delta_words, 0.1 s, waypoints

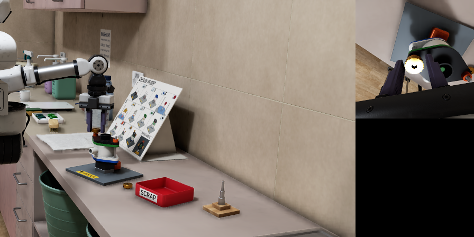R -261 371 1771, 1 100 0, 98 -1 -19, 36. Base. Camera 1434, 1 18 98, 100 -6 0

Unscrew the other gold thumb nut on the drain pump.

R left 1 tipaway 1 cw 51 B500500500
